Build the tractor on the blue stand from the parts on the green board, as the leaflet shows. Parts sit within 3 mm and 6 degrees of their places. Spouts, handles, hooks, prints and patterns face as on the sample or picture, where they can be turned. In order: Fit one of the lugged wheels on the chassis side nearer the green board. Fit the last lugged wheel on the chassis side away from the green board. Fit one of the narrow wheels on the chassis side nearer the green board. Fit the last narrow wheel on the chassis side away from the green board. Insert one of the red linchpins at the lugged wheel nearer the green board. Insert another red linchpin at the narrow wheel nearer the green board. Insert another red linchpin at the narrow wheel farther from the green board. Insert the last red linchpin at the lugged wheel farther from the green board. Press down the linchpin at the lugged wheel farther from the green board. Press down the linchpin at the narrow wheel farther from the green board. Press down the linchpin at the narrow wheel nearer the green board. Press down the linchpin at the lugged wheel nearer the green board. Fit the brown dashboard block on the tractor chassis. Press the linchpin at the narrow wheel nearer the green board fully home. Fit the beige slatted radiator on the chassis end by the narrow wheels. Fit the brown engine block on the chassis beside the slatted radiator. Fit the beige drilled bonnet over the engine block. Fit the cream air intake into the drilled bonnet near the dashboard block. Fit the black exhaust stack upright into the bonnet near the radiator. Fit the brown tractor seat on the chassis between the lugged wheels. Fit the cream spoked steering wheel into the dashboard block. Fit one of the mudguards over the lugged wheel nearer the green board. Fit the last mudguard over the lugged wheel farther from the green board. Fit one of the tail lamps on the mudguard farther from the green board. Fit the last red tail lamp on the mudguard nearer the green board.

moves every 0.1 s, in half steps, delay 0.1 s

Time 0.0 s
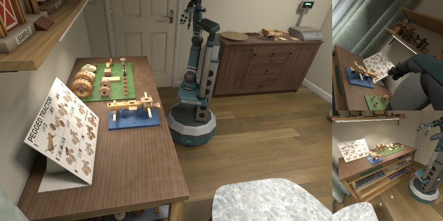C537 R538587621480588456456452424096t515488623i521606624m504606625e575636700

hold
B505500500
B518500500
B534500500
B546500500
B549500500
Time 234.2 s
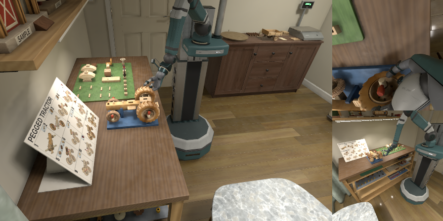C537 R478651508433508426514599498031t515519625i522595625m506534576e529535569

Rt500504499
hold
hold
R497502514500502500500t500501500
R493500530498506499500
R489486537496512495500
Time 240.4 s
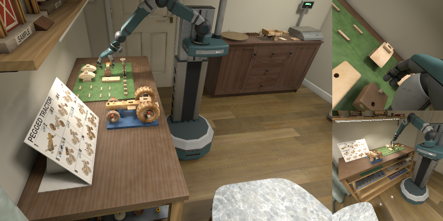C537 R401659592500600503402500481062t515508624i524585626m507586625e494548610

R500528500
R500522500
R500512500
hold
R502500501
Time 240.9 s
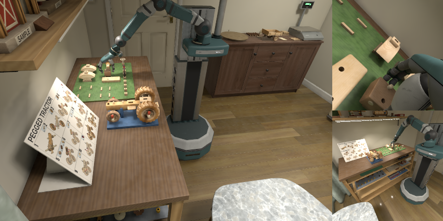C537 R400665592500600503402500481062t515508624i524585626m507586625e492553610

hold
R500500500t500506500i500496500m500495500
hold
Ri500496500m500495500
Rt500504500i500495500m500495500
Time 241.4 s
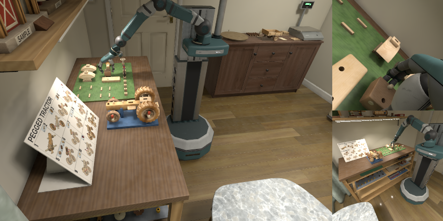C537 R400665592499600503402500481055t515512624i524582626m507582625e492553610

Rt500504500i500495500m500495500
Rt500504500i500495500m500495500
Rt500504500i500495500m500495500
Rt500504500i500495500m500495500
Ri500498500m500498500
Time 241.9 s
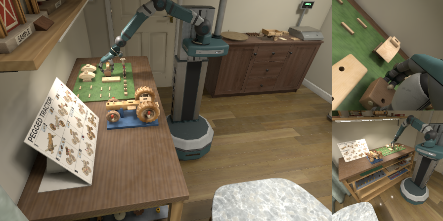C537 R400665592499600503402500481044t515517624i524576626m506575625e492553610

Rt501514498i500494499m500494498
Rt502523495i499489498m499490497
Rt502526494i499487497m499488496
Rt502527493i499485497m499486496
Rm500486496
R500498500
R500484500i498486497
R502468501
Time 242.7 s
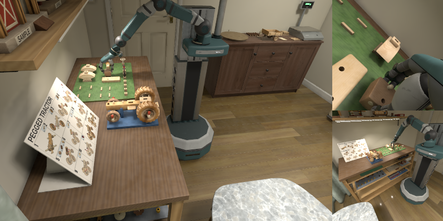C537 R400665592499600503402500481040t515519624i524574626m507574625e492553610

R508452502
R520444501
R547440505498502499500
R576442506
R593444508498502499500
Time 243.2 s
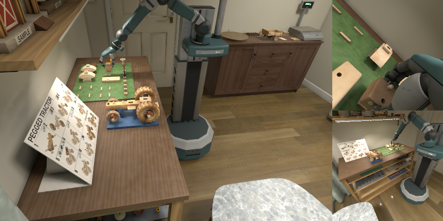C537 R405654593499600502402500482040t515519624i524574626m507574625e498542611

R596448510498502499500
R595452509
R588458508
R571466506499502497500
R552476505
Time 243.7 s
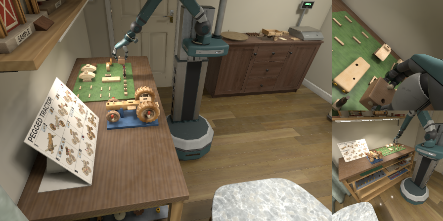C537 R429640595499600501402499483040t515519624i524574626m507574625e516523613

R527488501
R509496500
hold
R500500500500500500500
hold
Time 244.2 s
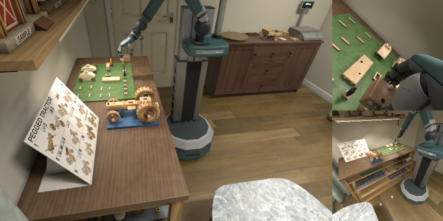C537 R436637596500600500401500483040t515519624i524574626m507574625e522518614

hold
hold
B504500500
B512500500
B521500501
B530500501
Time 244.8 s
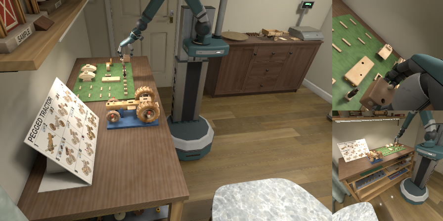C537 R437637593500600500401500483040t515519624i524574626m507574625e522519612

B538500501
B545500501
B552500502
B558500502
B562500502
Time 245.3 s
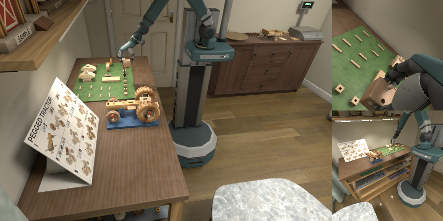C537 R441637570500600500401500483040t515519624i524574626m507574625e526519591

B567500502
B570500502
B572500502
B573500502
B573500503
